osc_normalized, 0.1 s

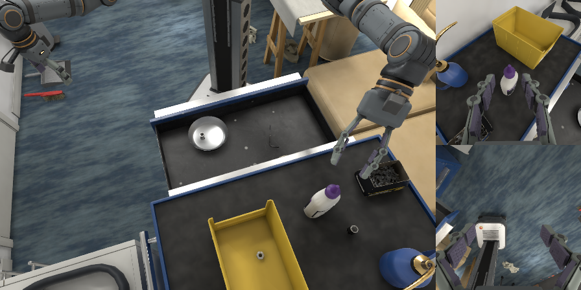R 642 -215 1030, 0 0 -100, 0 -100 0, 106. L 591 665 1159, 78 -3 -63, -4 -100 1, 48. Camera 911 560 1693, -39 -26 -88, -48 88 -5

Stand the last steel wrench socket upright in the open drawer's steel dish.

[0.000, 0.000, 0.000, 0.000, 0.000, 0.000, -1.00, 0.018, -0.001, -0.030, 0.000, 0.000, 0.000, 0.09]
